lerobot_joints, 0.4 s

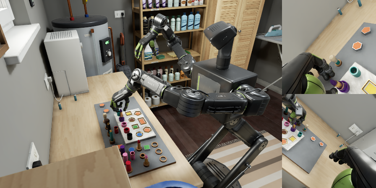R joints 52 108 4 120 114 -97 29, 289 -381 294, 0 -1 -100, 100 0 0, 96, tips 15 -12 123, 21 106 124, 4 106 125, -13 107 122, -28 104 102. L joints 102 -4 -90 73 69 -71 59, 550 -165 104, 1 -1 -100, -92 39 -2, 23, tips 15 -28 124, 24 -66 125, 6 -66 125, -10 -41 65, -22 -39 59. Torso joints 342. Camera 786 659 674, -34 -80 -49, -91 41 -3
{"right_j1.pos": 51.9, "right_j2.pos": 108.2, "right_j3.pos": 4.3, "right_j4.pos": 119.9, "right_j5.pos": 114.4, "right_j6.pos": -96.6, "right_j7.pos": 29.3, "right_grip.pos": 100, "right_thumb_x.pos": 14.9, "right_thumb_y.pos": -12.0, "right_thumb_z.pos": 123.1, "right_index_x.pos": 21.1, "right_index_y.pos": 105.6, "right_index_z.pos": 124.2, "right_middle_x.pos": 4.0, "right_middle_y.pos": 106.3, "right_middle_z.pos": 125.3, "right_ring_x.pos": -12.5, "right_ring_y.pos": 106.7, "right_ring_z.pos": 121.6, "right_little_x.pos": -28.1, "right_little_y.pos": 104.4, "right_little_z.pos": 102.2, "left_j1.pos": 102.2, "left_j2.pos": -4.3, "left_j3.pos": -89.9, "left_j4.pos": 73.0, "left_j5.pos": 68.7, "left_j6.pos": -71.1, "left_j7.pos": 59.4, "left_grip.pos": 24, "left_thumb_x.pos": 14.5, "left_thumb_y.pos": -27.9, "left_thumb_z.pos": 123.9, "left_index_x.pos": 24.1, "left_index_y.pos": -65.5, "left_index_z.pos": 125.4, "left_middle_x.pos": 6.2, "left_middle_y.pos": -66.1, "left_middle_z.pos": 125.1, "left_ring_x.pos": -10.0, "left_ring_y.pos": -40.5, "left_ring_z.pos": 65.2, "left_little_x.pos": -21.7, "left_little_y.pos": -39.3, "left_little_z.pos": 58.9, "t1.pos": 342.4}

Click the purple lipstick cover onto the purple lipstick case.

{"right_j1.pos": 51.7, "right_j2.pos": 108.4, "right_j3.pos": 4.5, "right_j4.pos": 119.9, "right_j5.pos": 114.5, "right_j6.pos": -96.6, "right_j7.pos": 29.3, "right_grip.pos": 100, "right_thumb_x.pos": 14.9, "right_thumb_y.pos": -12.0, "right_thumb_z.pos": 123.1, "right_index_x.pos": 21.1, "right_index_y.pos": 105.6, "right_index_z.pos": 124.2, "right_middle_x.pos": 3.9, "right_middle_y.pos": 106.3, "right_middle_z.pos": 125.3, "right_ring_x.pos": -12.6, "right_ring_y.pos": 106.7, "right_ring_z.pos": 121.6, "right_little_x.pos": -28.2, "right_little_y.pos": 104.3, "right_little_z.pos": 102.2, "left_j1.pos": 103.5, "left_j2.pos": 5.5, "left_j3.pos": -89.4, "left_j4.pos": 78.4, "left_j5.pos": 71.4, "left_j6.pos": -70.4, "left_j7.pos": 54.6, "left_grip.pos": 31, "left_thumb_x.pos": 14.5, "left_thumb_y.pos": -24.8, "left_thumb_z.pos": 123.9, "left_index_x.pos": 24.1, "left_index_y.pos": -69.5, "left_index_z.pos": 125.5, "left_middle_x.pos": 6.2, "left_middle_y.pos": -69.1, "left_middle_z.pos": 125.1, "left_ring_x.pos": -10.0, "left_ring_y.pos": -40.6, "left_ring_z.pos": 65.9, "left_little_x.pos": -21.4, "left_little_y.pos": -39.3, "left_little_z.pos": 58.7, "t1.pos": 341.9}
